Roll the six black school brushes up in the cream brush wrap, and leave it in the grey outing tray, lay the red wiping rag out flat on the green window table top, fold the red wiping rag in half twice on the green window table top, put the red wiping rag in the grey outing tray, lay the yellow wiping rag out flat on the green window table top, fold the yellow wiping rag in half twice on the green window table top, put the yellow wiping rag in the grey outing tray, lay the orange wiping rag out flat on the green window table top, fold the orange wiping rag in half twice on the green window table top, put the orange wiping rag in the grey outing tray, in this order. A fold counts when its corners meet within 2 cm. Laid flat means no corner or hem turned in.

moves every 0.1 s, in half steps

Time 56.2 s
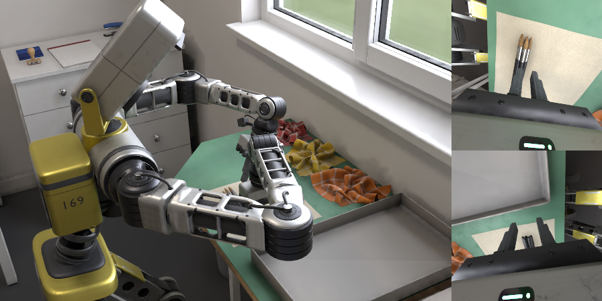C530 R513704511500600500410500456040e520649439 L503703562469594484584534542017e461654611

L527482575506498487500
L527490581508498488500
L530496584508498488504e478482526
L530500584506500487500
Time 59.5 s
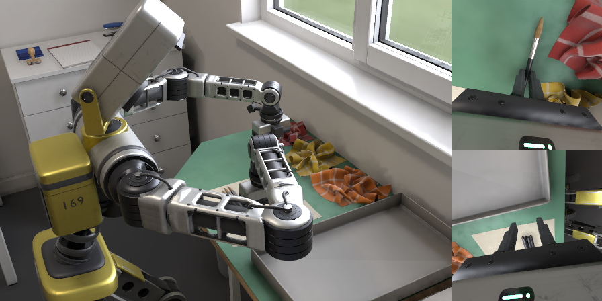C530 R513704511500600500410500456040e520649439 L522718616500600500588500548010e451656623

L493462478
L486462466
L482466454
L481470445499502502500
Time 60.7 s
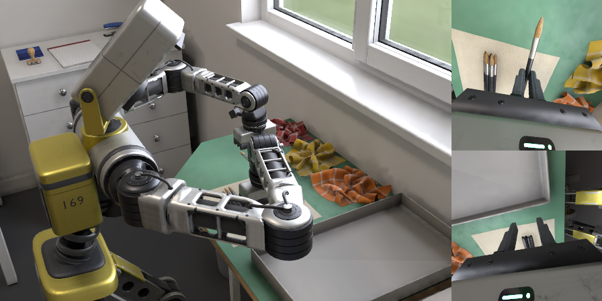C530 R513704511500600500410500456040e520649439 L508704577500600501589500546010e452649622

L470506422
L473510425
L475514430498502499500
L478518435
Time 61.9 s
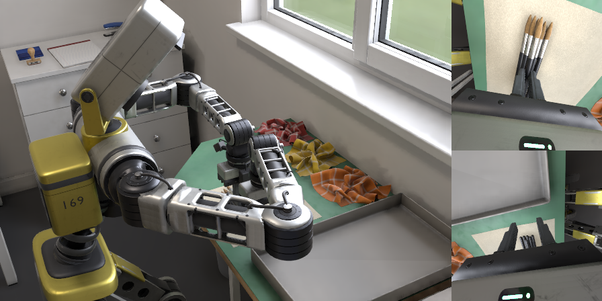C530 R513704511500600500410500456040e520649439 L498714550500600500590500544010e461655611

hold
hold
hold
hold
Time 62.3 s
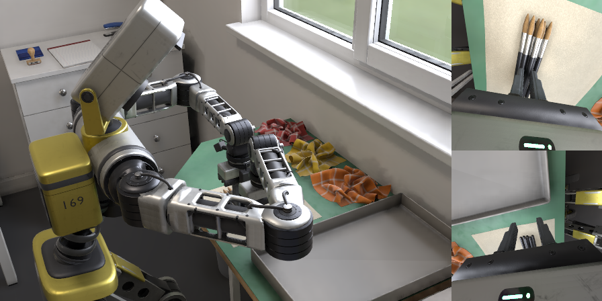C530 R513704511500600500410500456040e520649439 L498714550500600500590500544014e461655611

hold
L497490501
L496480505
L491474508
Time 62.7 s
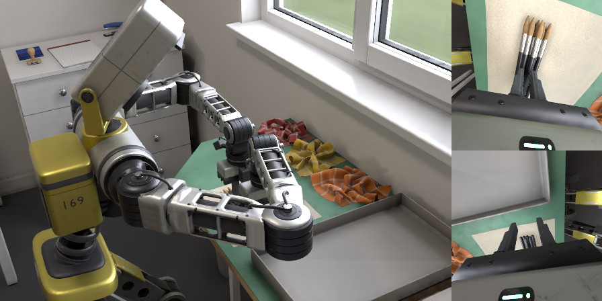C530 R513704511500600500410500456040e520649439 L498712550500600500590500544014e461654612

R497500501 L487474508e491480514
R491500508 L480474510
R482498515 L473474512500500500507
R473498523 L466478514
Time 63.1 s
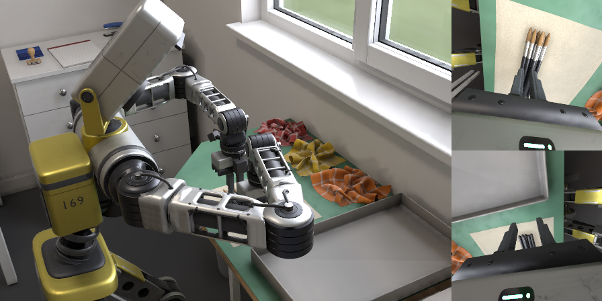C530 R511704512500600500410500456040e521649441 L494706552500600500590500544015e459651615

R465500528 L461484514500500500512
R460502531 L457494515
R457506534 L455502514500500500506
R456510536 L458512513
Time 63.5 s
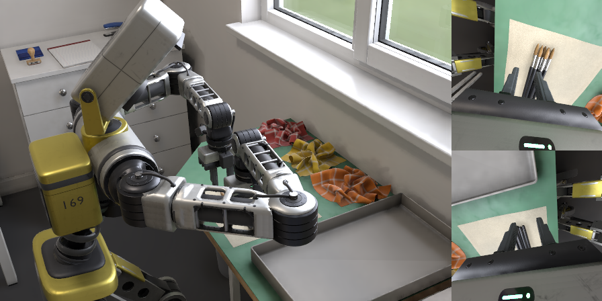C530 R503704519500600500410500456040e524649450 L485704555500600500590500544033e454650620

R456516536 L461522510499500502506
R459522533 L470528509
R463530528 L477532507
R473536523 L484534505
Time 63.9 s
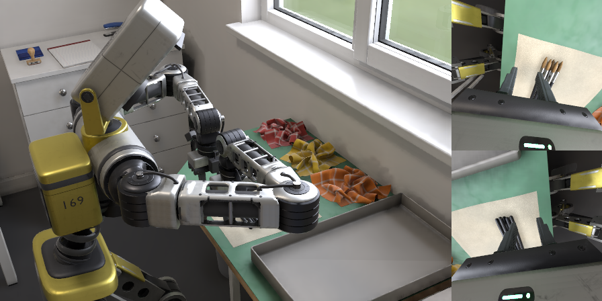C530 R494709526500600500410500456040e526652461 L478710557500600500590500545039e450653624

R482538515e502512524 L490532503
R490536509e502510513 L496528501
R496528505e500516506 L497522501e497506501
R497516501e499510504 L497514501501502498500
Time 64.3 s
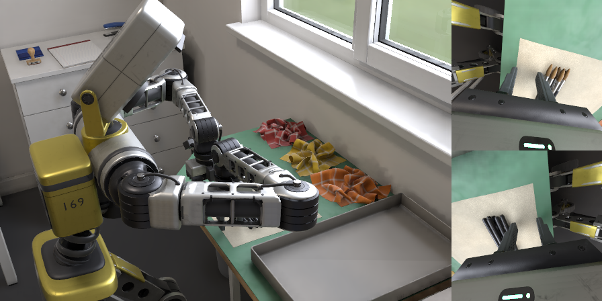C530 R491716528500600500410500456040e526655465 L477716558499600500590501544039e449656624

Re501500498
R501502498 L500502500500500500500
hold
hold
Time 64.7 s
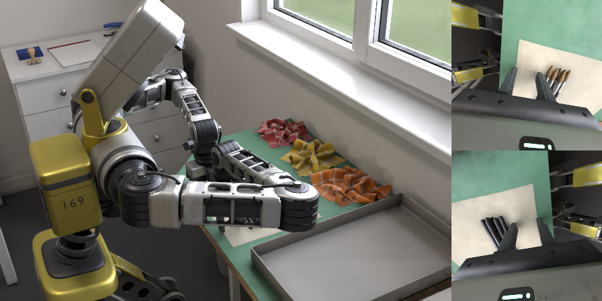C530 R491717528500600500410500456040e526655465 L477717558500600500590500544039e449656624

hold
R502502501 L501502498
R502504501 L501504498
R500506500 L500508500
R499508502 L500508500
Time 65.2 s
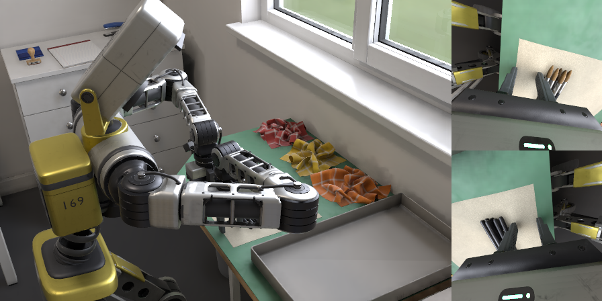C530 R491718528500600500410500456040e526656465 L477718558500600500590500544039e449657624

R499508502 L500508500
R500506500 L501506498
hold
hold
hold
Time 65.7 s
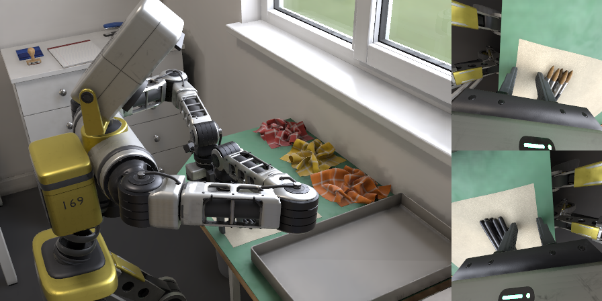C530 R491718528500600500410500456040e526656465 L477718557500600500590500544039e450657624

R502504501500500500495 L502504501500500500496
R504504501500500500490 L503504503500500500490
R506504502 L505504504
R508504503500500500494 L507504504500500500495
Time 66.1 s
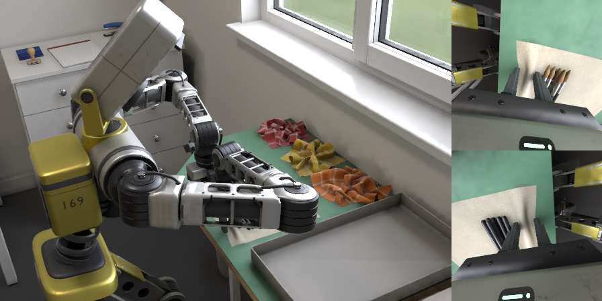C530 R492718528500600500410500456030e526656465 L477718557500600500590500544029e449657624

R508504503 L507504504
R506504502 L505504504
hold
R504504501 L503504503
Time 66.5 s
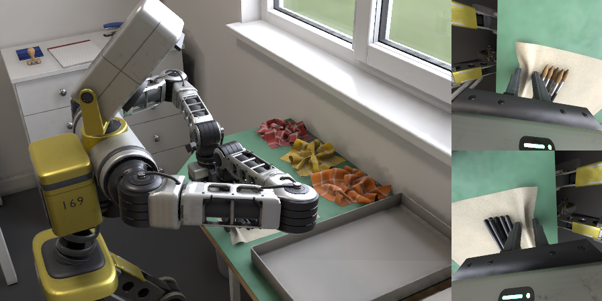C530 R493718529500600500410500456024e526656465 L478718558500600500590500544024e449657624

hold
hold
hold
hold
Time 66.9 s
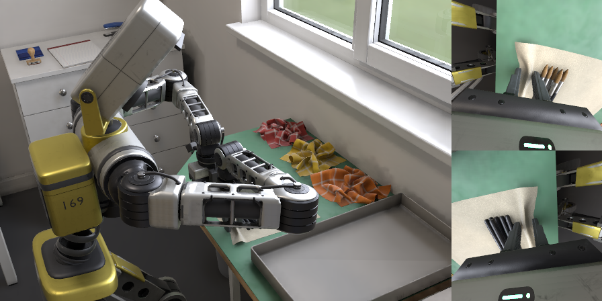C530 R493718529500600500410500456024e526656465 L478718558500600500590500544024e449657624

hold
hold
hold
hold
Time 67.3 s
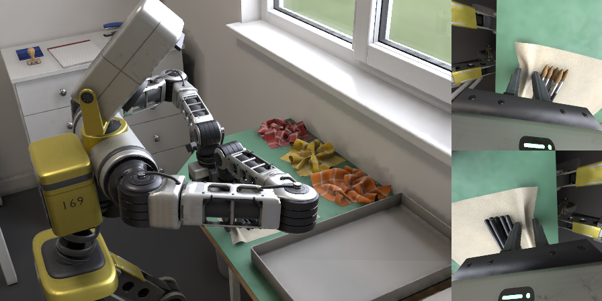C530 R493718529500600500410500456024e526656465 L478718558500600500590500544024e449657624

hold
hold
hold
hold
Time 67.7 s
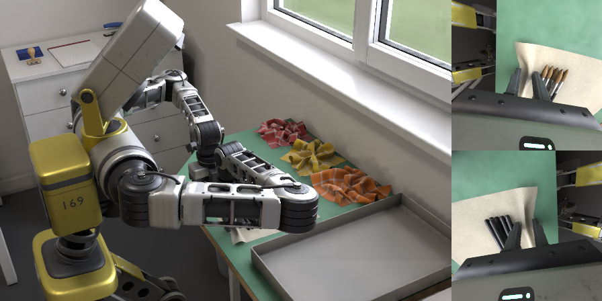C530 R493718529500600500410500456024e526656465 L478718558500600500590500544024e449657624

hold
hold
hold
hold
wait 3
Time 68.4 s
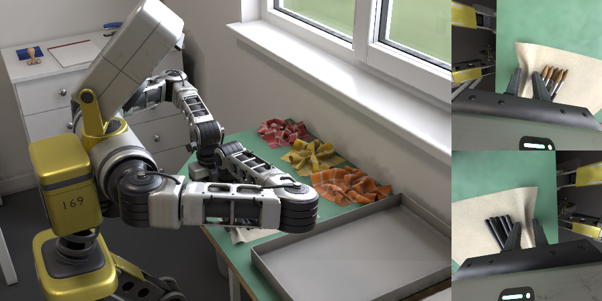C530 R493718529500600500410500456024e526656465 L478718558500600500590500544024e449657624

hold
hold
hold
R504504501500500500495 L504504501500500500495
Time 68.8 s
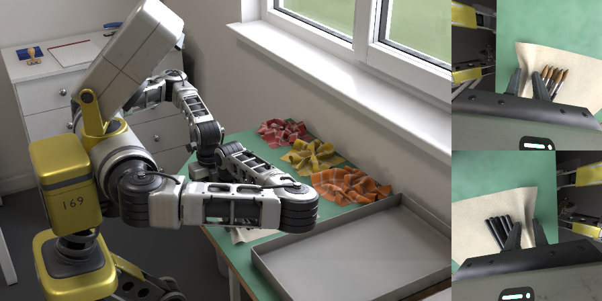C530 R493718529500600500410500456024e526656465 L478718558500600500590500544023e449657624

R506504502500500500490 L505504504500500500490
R508504503500502500490 L507504504
R508504503 L507504504502500501497
R506504502500500500497
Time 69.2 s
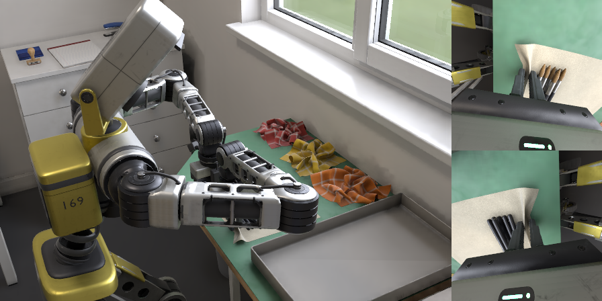C530 R494718529500600500410500456010e526656465 L479718559500600500590500544011e449657624

hold
hold
R502504501501500498495 L501504503500498500494
R502504501501500498495 L501504503500498500494
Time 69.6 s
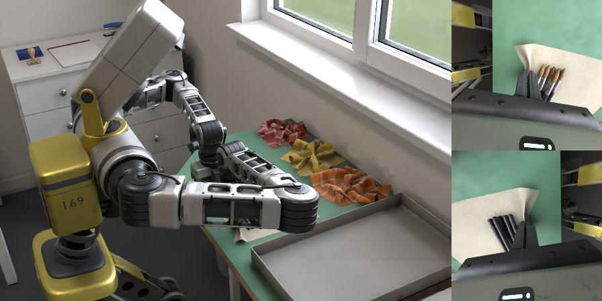C530 R494718530500600501410501456002e526656465 L480718559500600500590500544002e450657624

hold
L502504501500500500500
hold
hold
hold
L499504502
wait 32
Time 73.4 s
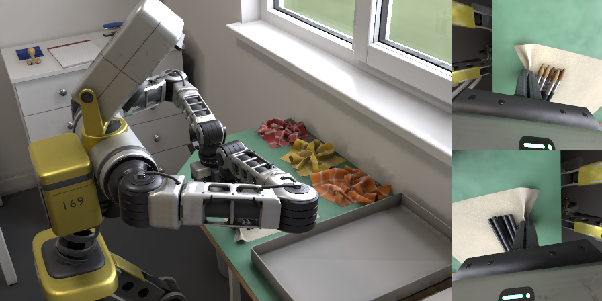C530 R494718530501600501410501456002e526656465 L480718559500600500590500544002e449657624

hold
hold
hold
hold
hold
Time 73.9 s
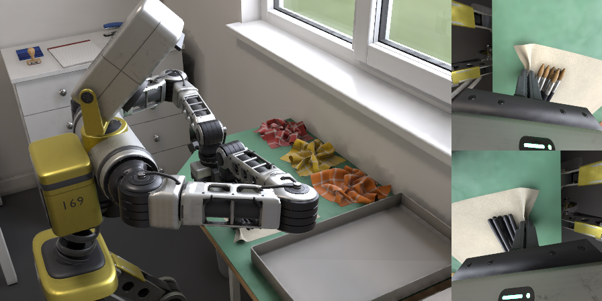C530 R494718530501600501410501456002e526656465 L480718559500600500590500544002e449657624

hold
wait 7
R502498501 L501498503
R502490501 L501490503
R504482501 L504482501
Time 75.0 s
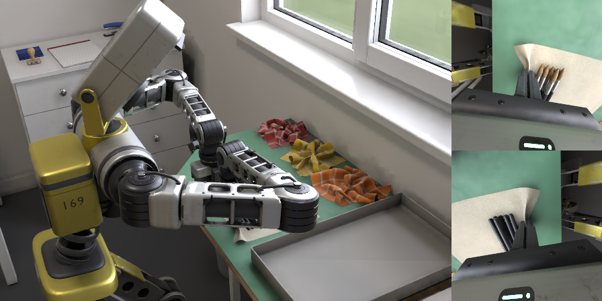C530 R495717530500600500410501456002e526655465 L480717559500600500590500544002e449657624

R504476501 L504476501
R504476501 L504474501
R502476501 L503476503
R502478501 L504480501
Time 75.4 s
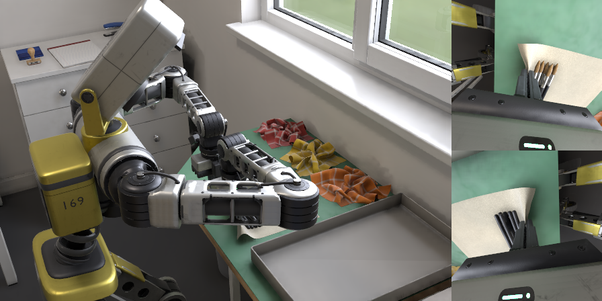C530 R495712530501600501410501456002e526653465 L481712559500600500590500544002e449654624

R502484501 L504484501
R502492501 L502490501
hold
hold
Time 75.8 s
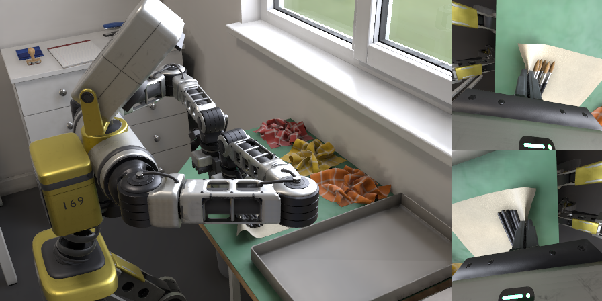C530 R496710530501600500410501456002e526652465 L481710559500600500590500544002e449653624

hold
hold
hold
hold
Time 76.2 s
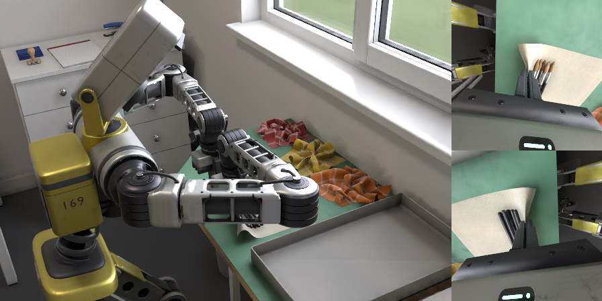C530 R496710530501600500410501456002e526652465 L481710560500600500590500544002e449653624

hold
hold
hold
hold
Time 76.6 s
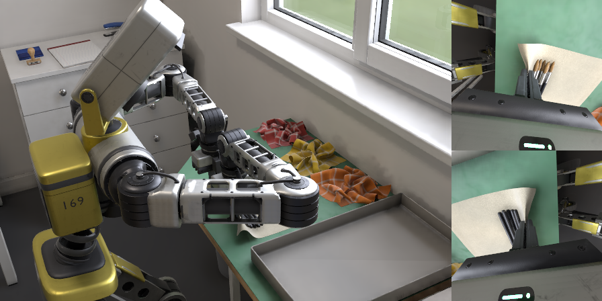C530 R496710530501600500410501456002e526652465 L481710559500600500590500544002e449653624

hold
hold
hold
hold
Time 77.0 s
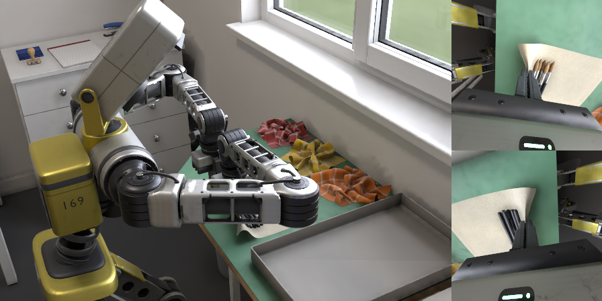C530 R496710530501600500410501456002e526652465 L481710559500600500590500544002e449653624

hold
hold
hold
hold
hold
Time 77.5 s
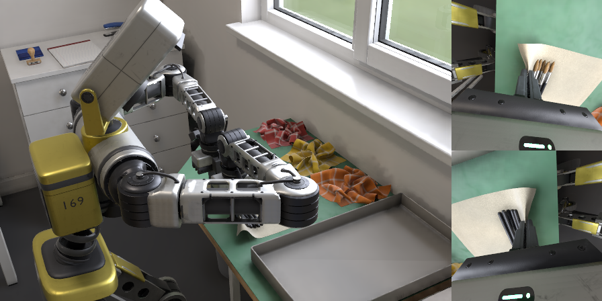C530 R496710530501600500410501456002e526652465 L481710559500600500590500544002e449653624

hold
hold
hold
hold
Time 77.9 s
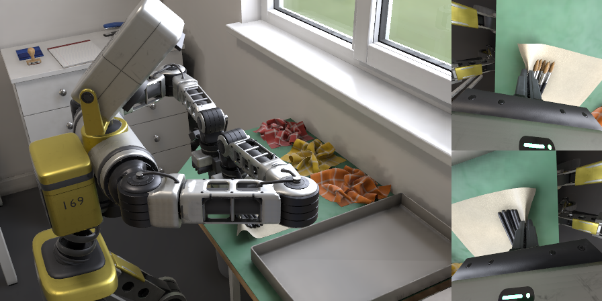C530 R496710530501600500410501456002e526652465 L481710559500600500590500544002e449653624

hold
hold
hold
hold
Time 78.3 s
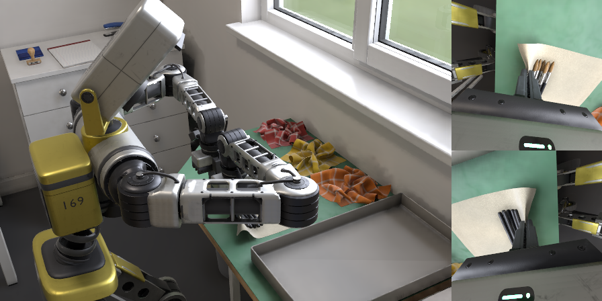C530 R496710530501600500410501456002e526652465 L481710559500600500590500544002e449653624

hold
hold
hold
hold
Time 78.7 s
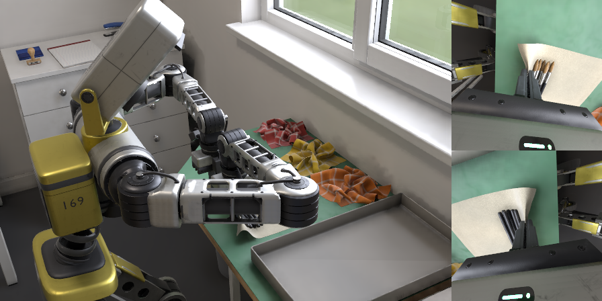C530 R496710530501600500410501456002e526652465 L481710559500600500590500544002e449653624

hold
hold
hold
hold
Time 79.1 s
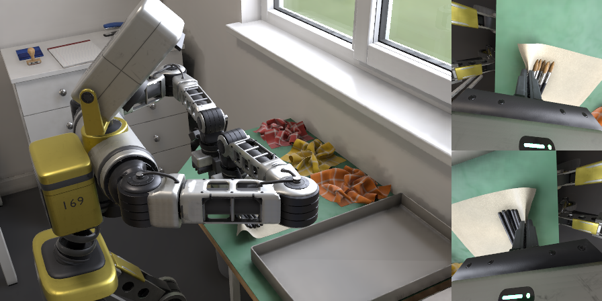C530 R496710530501600500410501456002e526652465 L481710559500600500590500544002e449653624

hold
hold
hold
hold
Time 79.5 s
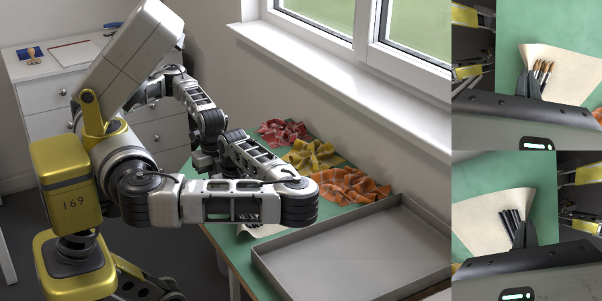C530 R496710530501600500410501456002e526652465 L481710559500600500590500544002e449653624

hold
hold
hold
hold
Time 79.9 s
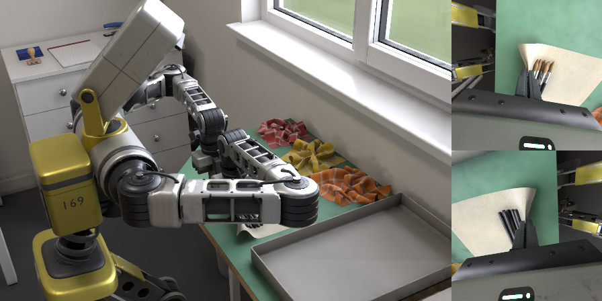C530 R496710530501600500410501456002e526652465 L481710559500600500590500544002e449653624

hold
hold
hold
hold
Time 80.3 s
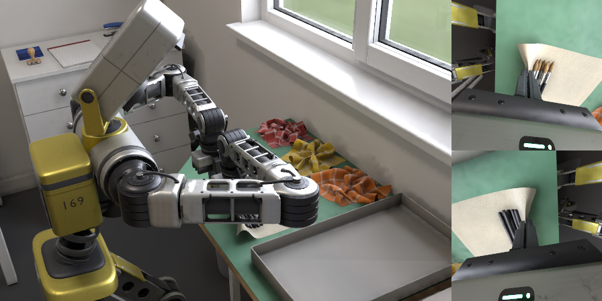C530 R496710530501600500410501456002e526652465 L481710559500600500590500544002e449653624

hold
hold
R506498502498500506500 L504498501499500504500
R509496505495500509500 L509496503496500507500
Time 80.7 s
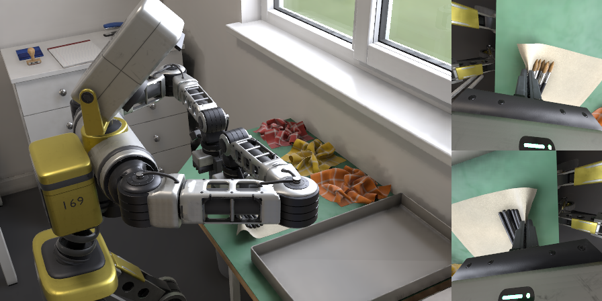C530 R496710530498600499410498456002e526652464 L481710560498600499590502544002e449653624

R513496506495500509500 L514496507495500509500
R514496507495500509500 L516498510495500509500
R518498508497500509500 L518498508497500509500
R520500511497500509500 L520498509497500509500
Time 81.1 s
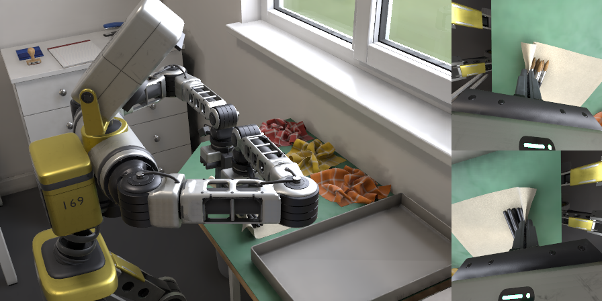C530 R500709532491600496411490456002e526652465 L485709561491600496589510544002e450653624

R522502510495500509500 L520500509495500509500
R522502510496500507500 L520504511496500507500
R521504512496500507500 L520506511497500508500
R520506511497500509500 L520506509497500509500
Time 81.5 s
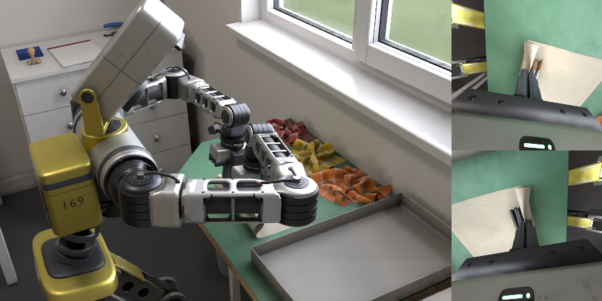C530 R504710534485599492411483457002e526653467 L489710564485599493589517543002e451655623

R518508508497500509500 L518506508497500509500e510502491
R516508508495500509500 L516508508495498509500e506502494
R513506506495500509500 L513508506496498507500e506502494
R509506505496500507500 L511506506496500507500
